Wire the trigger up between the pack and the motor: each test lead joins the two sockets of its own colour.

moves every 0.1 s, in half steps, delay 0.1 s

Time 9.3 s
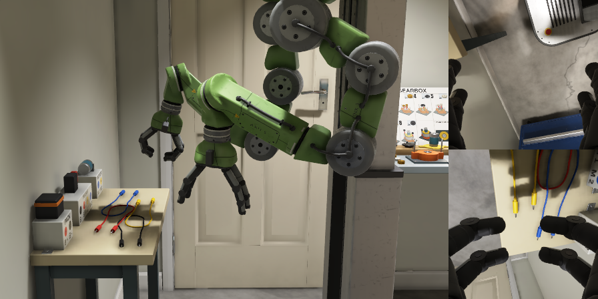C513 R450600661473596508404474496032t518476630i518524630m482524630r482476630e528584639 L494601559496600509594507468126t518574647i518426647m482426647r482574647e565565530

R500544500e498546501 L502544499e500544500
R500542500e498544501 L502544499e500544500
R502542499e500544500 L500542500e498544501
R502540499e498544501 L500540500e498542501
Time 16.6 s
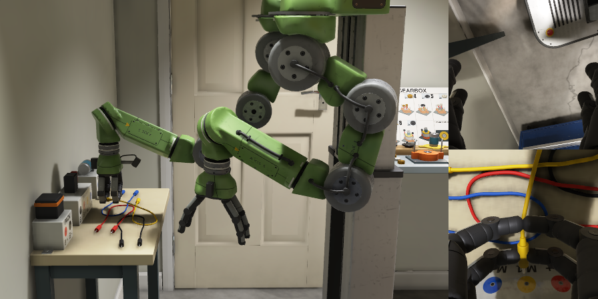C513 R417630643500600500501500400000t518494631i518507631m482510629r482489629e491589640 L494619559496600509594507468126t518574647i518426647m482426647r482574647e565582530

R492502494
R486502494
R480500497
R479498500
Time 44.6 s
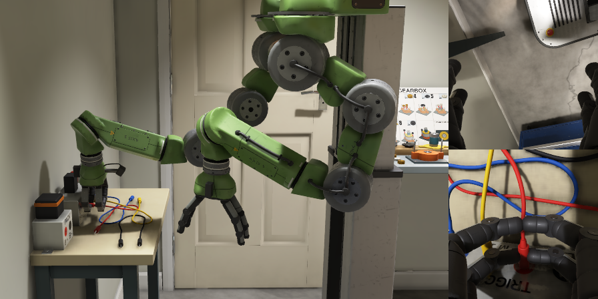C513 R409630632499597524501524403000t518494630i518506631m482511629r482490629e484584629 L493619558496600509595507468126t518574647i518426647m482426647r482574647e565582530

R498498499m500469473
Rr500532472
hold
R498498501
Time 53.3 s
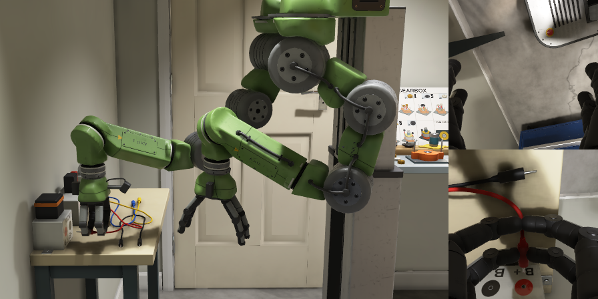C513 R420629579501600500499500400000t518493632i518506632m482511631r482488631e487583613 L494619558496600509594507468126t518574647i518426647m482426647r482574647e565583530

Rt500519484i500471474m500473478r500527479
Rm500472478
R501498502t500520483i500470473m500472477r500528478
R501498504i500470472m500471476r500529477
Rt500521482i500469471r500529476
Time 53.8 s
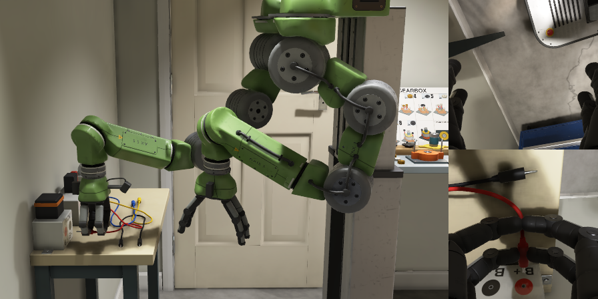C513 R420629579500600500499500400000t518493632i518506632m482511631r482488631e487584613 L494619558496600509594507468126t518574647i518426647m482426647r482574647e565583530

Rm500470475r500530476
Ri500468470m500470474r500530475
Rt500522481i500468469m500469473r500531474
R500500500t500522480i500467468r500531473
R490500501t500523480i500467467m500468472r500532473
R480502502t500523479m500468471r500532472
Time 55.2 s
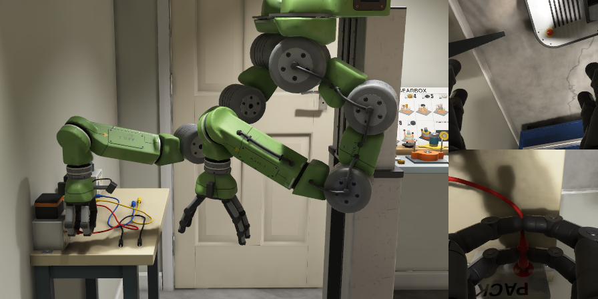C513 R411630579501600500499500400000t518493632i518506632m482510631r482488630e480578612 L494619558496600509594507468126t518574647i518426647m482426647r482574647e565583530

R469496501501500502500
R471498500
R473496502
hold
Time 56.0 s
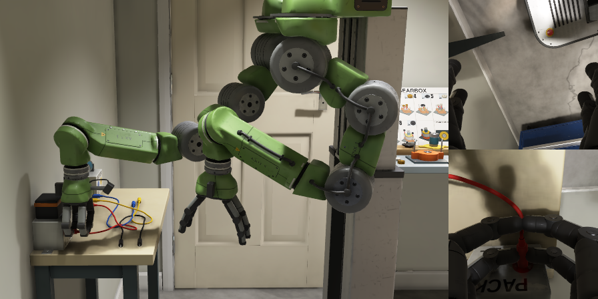C513 R409630579500600500499500400000t518493632i518506632m482509630r482488630e479576611 L494619558496600509594507468126t518574647i518426647m482426647r482574647e565583530

R501496502
R496496501
hold
hold
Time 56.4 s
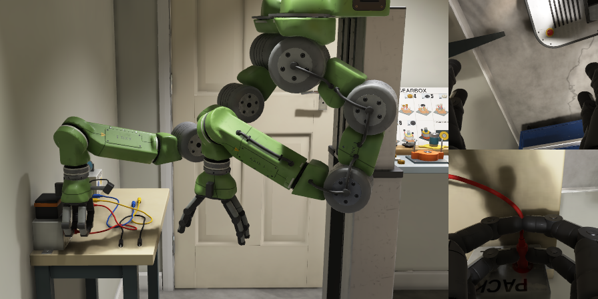C513 R410630579500600500499500400000t518493632i518506632m482509630r482488630e479577611 L494619558496600509594507468126t518574647i518426647m482426647r482574647e565583530

hold
R498498501m500469471
R500500500t500516485i500474476m500476480r500526480
Rt500501494i500494491m500493494r500509493
Rt500490499i500511498m500508500r500495500
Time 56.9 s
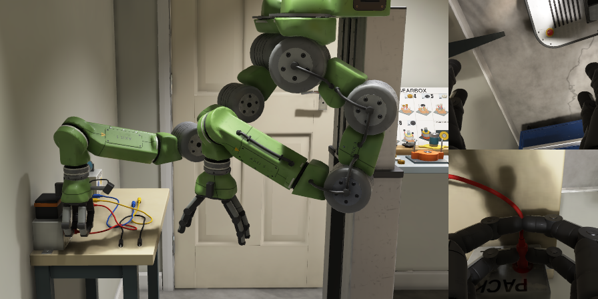C513 R410630579500600500499500400000t518493632i518506632m482509630r482488630e479577611 L494619558496600509594507468126t518574647i518426647m482426647r482574647e565583530

R500498500t500488500i500514500m500510501r500493501
R502494499t500489502i500514502m500511502r500492502
R506482500t500496501i500507501m500505501r500495501
R511470501i500502500m500501500r500499500
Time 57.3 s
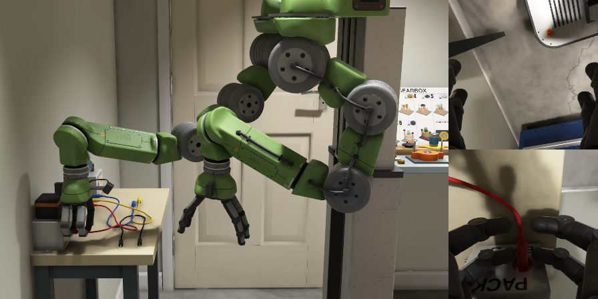C513 R409630579500600500499500400016t518483630i518515630m482516630r482484630e479577611 L494619558496600509594507468126t518574647i518426647m482426647r482574647e565583530

R518470503495490512500
R525472505490478524500
R536478510489468533500
R541480511489462539500
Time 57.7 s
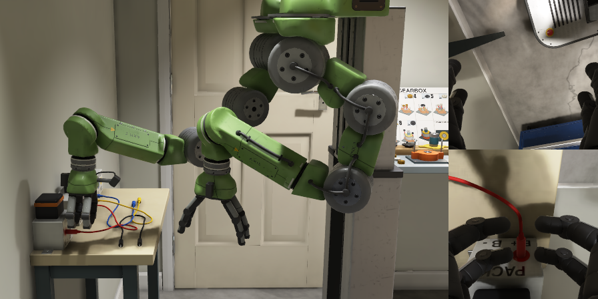C513 R412624579491600496507497400022t518481631i518519631m482519631r482481631e485582613 L494619558496600509594507468126t518574647i518426647m482426647r482574647e565583530

R543484512493458540500
R543486512496458537500
R543488512501456533500
R543490512508456527500
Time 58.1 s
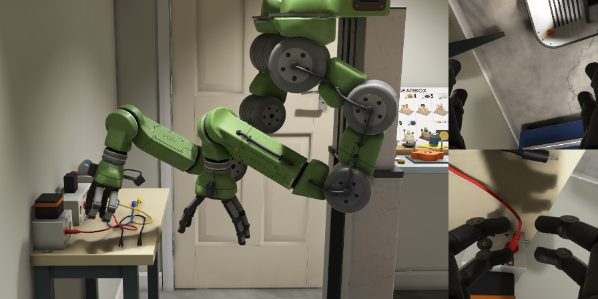C513 R420620581467593484537497407022t518481631i518519631m482519631r482481631e503595622 L494619558496600509594507468126t518574647i518426647m482426647r482574647e565583530

R543492512513458521500
R543494510513460517500
R543496510516460512500
R543496510519458507500
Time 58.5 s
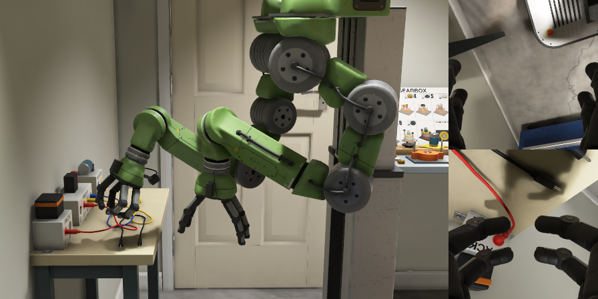C513 R429618584457588479564512424022t518481631i518519631m482519631r482481631e516599628 L494619558496600509594507468126t518574647i518426647m482426647r482574647e565583530

R543494510520458504500
R541496511520460504500
R541498511520460503500
R543500510519458501500
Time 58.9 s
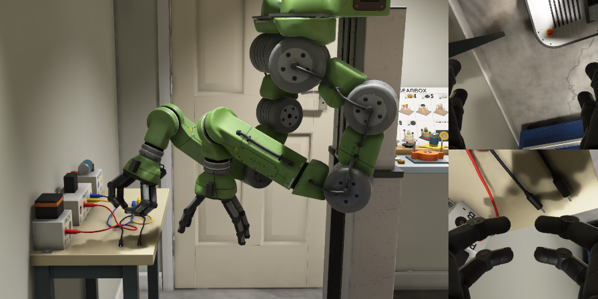C513 R437617585459589478581524446022t518481631i518519631m482519631r482481631e522600630 L494619558496600509594507468126t518574647i518426647m482426647r482574647e565583530

R543502510520458503500
R541506511518458505500
R538508510515460508500
R536508508512464511500
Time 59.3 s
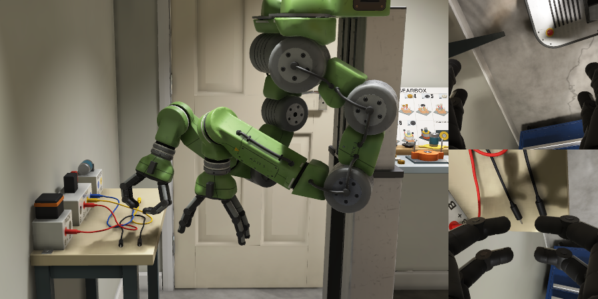C513 R447617588464591479593533481022t518481631i518519631m482519631r482481631e527600633 L494619558496600509594507468126t518574647i518426647m482426647r482574647e565583530

R529510506509472510500
R520512503506480507500
R509508502504488505500
R502502501501496502500
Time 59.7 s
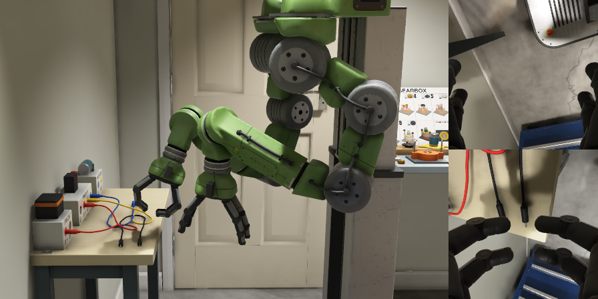C513 R453620589462590478592540504022t518481631i518519631m482519631r482481631e534601637 L494619558496600509594507468126t518574647i518426647m482426647r482574647e565583530

hold
hold
R489516499507500488500
R477534499515500475500
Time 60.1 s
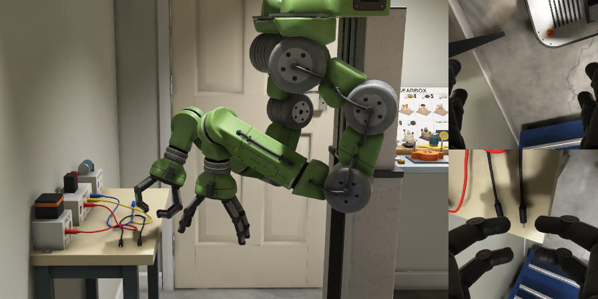C513 R453620589462590477591540506022t518481631i518519631m482519631r482481631e535601637 L494619558496600509594507468126t518574647i518426647m482426647r482574647e565583530

R470544496521500465500
R470548496524500460500
R476544497522502462500
R483540499520502469500
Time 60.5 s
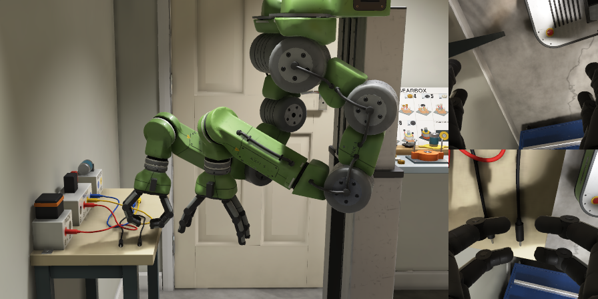C513 R448629589485598491598516510022t518481631i518519631m482519631r482481631e520598629 L494619558496600509594507468126t518574647i518426647m482426647r482574647e565583530

R494532500511500482500
R500524500t500504500i500497500m500497500r500503500
R502516501t500506500i500495500m500495500r500505500
R502508501i500495500m500495500r500505500
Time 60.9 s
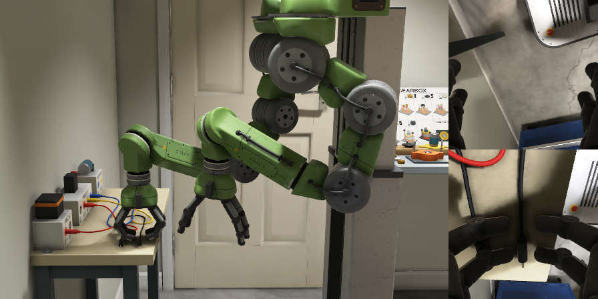C513 R446637589500600500599500511021t518482631i518518630m482518631r482482631e511595624 L494619558496600509594507468126t518574647i518426647m482426647r482574647e565583530

Rt500504500i500495500m500495500r500505500
R502500501500500500500t500503500i500495500m500495500r500505500
R502500501t500503500i500495500m500495500r500505500
Rt500503500i500495500m500499500r500501500
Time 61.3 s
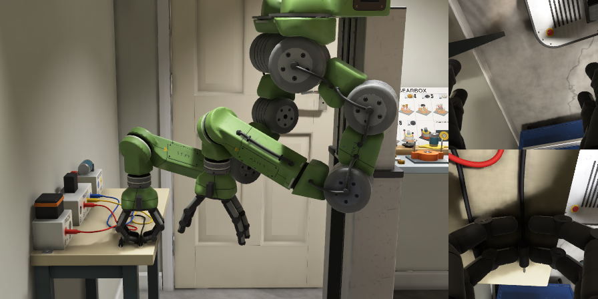C513 R446638589500600500599500511008t518488631i518512631m482512631r482488631e512595624 L494619558496600509594507468126t518574647i518426647m482426647r482574647e565583530

Rt500504500i500495500m500501500r500500499
Rt500504499i500495500
Rt500504499i500495500
Rt500505500i500494500
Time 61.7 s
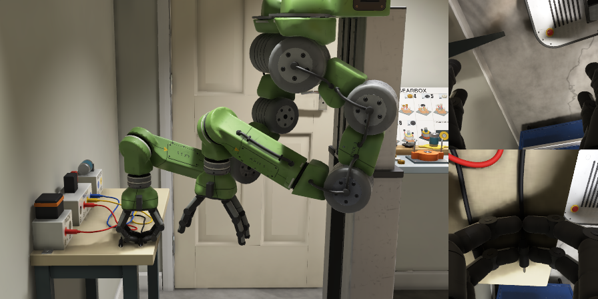C513 R446638589500600500599500511000t518492631i518507631m482513631r482488631e512595625 L494619558496600509594507468126t518574647i518426647m482426647r482574647e565583530

Rt500503499i500499499
Rt500510492i500485489m500485491r500514492
Rt500519484i500473476m500473480r500526481
Rt500524477i500466465m500467470r500533471
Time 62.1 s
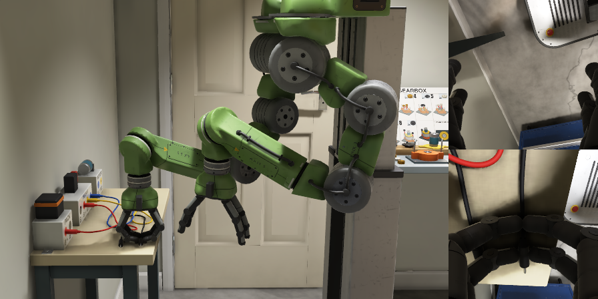C513 R446638589500600500599500511000t518493632i518507632m482511630r482489630e512595625 L494619558496600509594507468126t518574647i518426647m482426647r482574647e565583530

Ri500466467m500468472
R500492500t500523479r500532472
R500484500
R498472494497508505500
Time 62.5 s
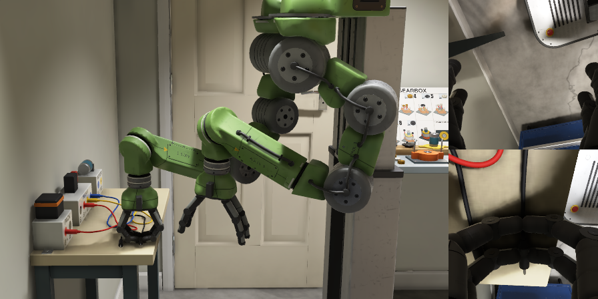C513 R446638589500600500599500511000t518494631i518506631m482510630r482490629e511595624 L494619558496600509594507468126t518574647i518426647m482426647r482574647e565583530

R495462483493518512500
R490454480487530520500
R487448483483536526500
R483446492479540527500
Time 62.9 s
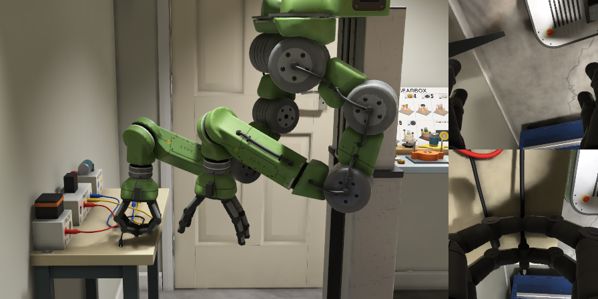C513 R445631586493600497600507501000t518494631i518506631m482510630r482490629e513595624 L494619558496600509594507468126t518574647i518426647m482426647r482574647e565583530

R478448504476544526500
R475454520473544523500
R475462535475544520500
R474472545477544515500
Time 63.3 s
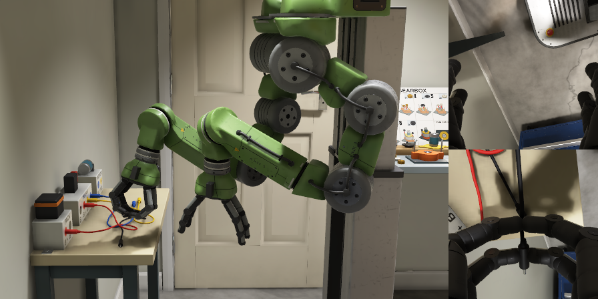C513 R439619586469594485590524464000t518494631i518506631m482510630r482490629e517598627 L494619558496600509594507468126t518574647i518426647m482426647r482574647e565583530

R473480550479542508500
R474490554484542503500
R475498555487542500500
R475504555491544492500
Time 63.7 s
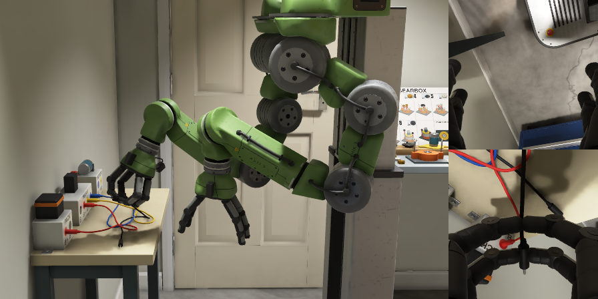C513 R433615595458589482575523438000t518494631i518506631m482510630r482490629e520600631 L494619558496600509594507468126t518574647i518426647m482426647r482574647e565583530

R475508555494544487500
R476512553499544482500
R475518551504546478500
R474522547509546474500
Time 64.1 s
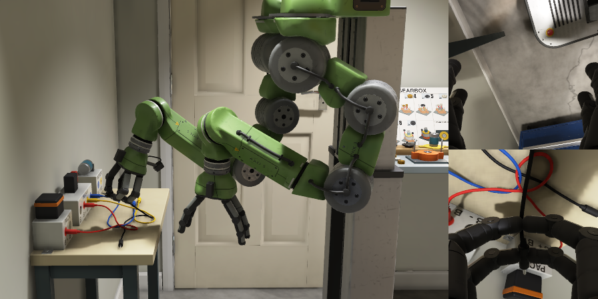C513 R427616609461592492548513413000t518494631i518506631m482510630r482490629e515599632 L494619558496600509594507468126t518574647i518426647m482426647r482574647e565583530

R473528543514548471500
R473534535516546470500
R474536526519544472500
R482534518518536476500
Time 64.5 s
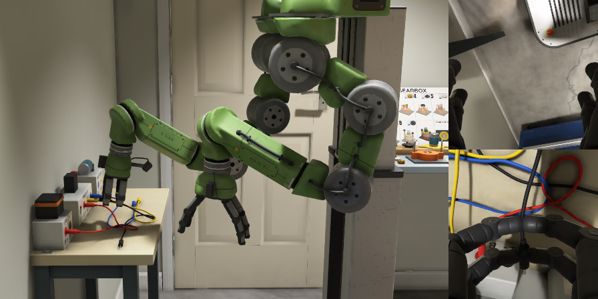C513 R422623618482598510518514403000t518494631i518506631m482510630r482490629e501593629 L494619558496600509594507468126t518574647i518426647m482426647r482574647e565583530

R488526508516526483500
R494516502512516490500
hold
hold
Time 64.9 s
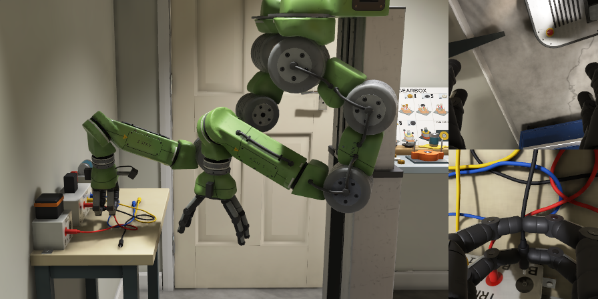C513 R419629621500597524500524403000t518494631i518506631m482510630r482490629e491588625 L493619558496600509594507468126t518574647i518426647m482426647r482574647e565583530

hold
hold
hold
R492502502
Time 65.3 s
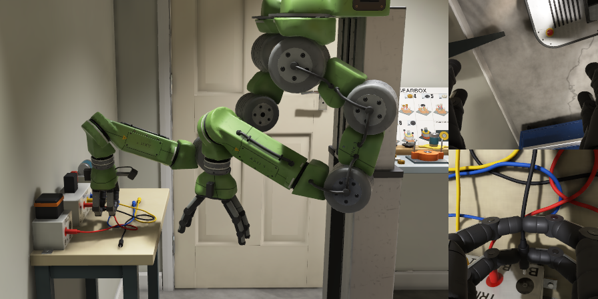C513 R419629621500597524500524403000t518494631i518506631m482510630r482490629e491588625 L494619558496600509594507468126t518574647i518426647m482426647r482574647e565583530

R482504503
R478504502
R477500500
R481498499
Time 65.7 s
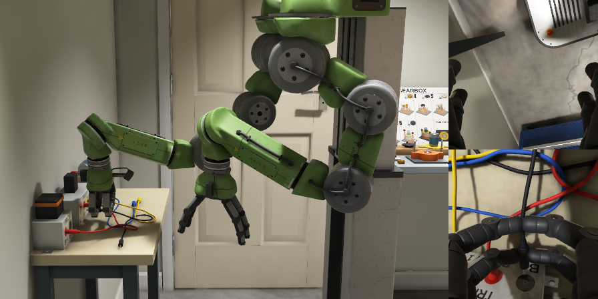C513 R416630621500597524500524403000t518494631i518506631m482510630r482490629e488587625 L494619558496600509594507468126t518574647i518426647m482426647r482574647e565583530

R485498500
R485498500
R485498500
hold
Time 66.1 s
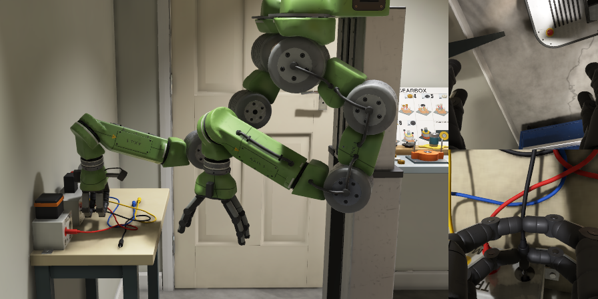C513 R412630621500597524500524403000t518494631i518506631m482510630r482490629e485585625 L494619558496600509594507468126t518574647i518426647m482426647r482574647e565583530

R494498500
hold
hold
R496498501
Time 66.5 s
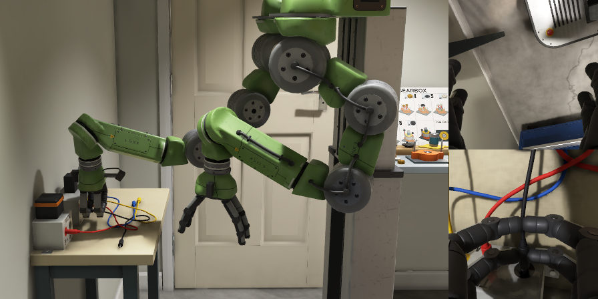C513 R410630621499597524500524403000t518494631i518506631m482510630r482490629e484584624 L494619558496600509594507468126t518574647i518426647m482426647r482574647e565583530

R488498501
R477498500
R471496500
R469496501
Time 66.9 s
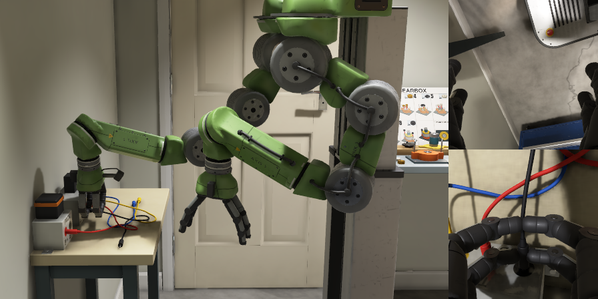C513 R410630621500597524500524403000t518494631i518506631m482510629r482489629e483583624 L494619558496600509594507468126t518574647i518426647m482426647r482574647e565583530

R473498502
R476498503
R486498502
R497496503
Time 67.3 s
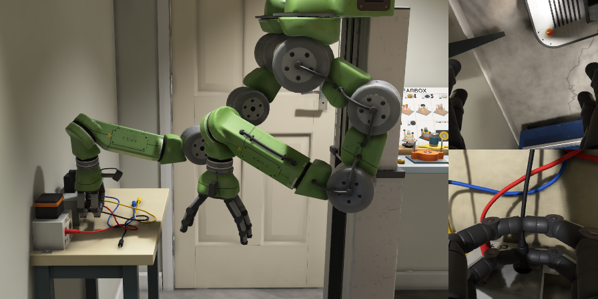C513 R409630621499597524500524403000t518494631i518506631m482510629r482489629e481582624 L495619558495600509594507468126t518574647i518426647m482426647r482574647e565583530

R502498501
R504498501
hold
R498498501
